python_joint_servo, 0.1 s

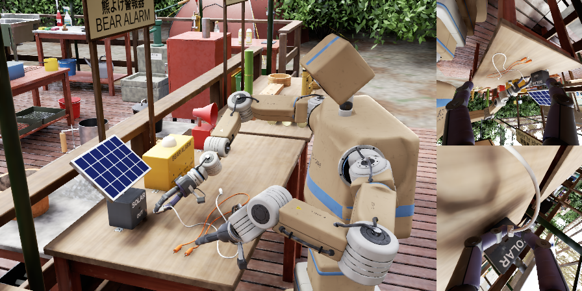R joints 94 29 -121 95 -4 -31 76, 594 -99 56, 75 43 -50, 11 67 74, 2, tips 0 -9 144, 0 10 146. L joints 75 75 -59 114 -60 31 -27, 377 252 161, 16 -76 -63, 98 21 0, 126, tips 0 75 146, 0 -74 147. Torso joints 416. Base. Camera 416 1303 811, -1 -93 -35, -100 2 -1
right.servo_j([1.638, 0.502, -2.116, 1.657, -0.069, -0.541, 1.334])
right.gripper.move(0.002)
right.move_thumb(0.000, -0.009, 0.144)
right.move_index(0.000, 0.010, 0.146)
left.servo_j([1.309, 1.316, -1.038, 1.997, -1.044, 0.544, -0.470])
left.gripper.move(0.126)
left.move_thumb(0.000, 0.075, 0.146)
left.move_index(0.000, -0.074, 0.147)
torso.move(0.416)
base.move(0.000, 0.000, 0.000)

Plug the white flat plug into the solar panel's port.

right.servo_j([1.739, 0.370, -2.081, 1.645, -0.461, -0.576, 1.503])
right.gripper.move(0.000)
right.move_thumb(0.000, 0.022, 0.123)
right.move_index(0.000, -0.035, 0.110)
left.servo_j([1.313, 1.316, -1.036, 1.998, -1.047, 0.546, -0.468])
torso.move(0.414)
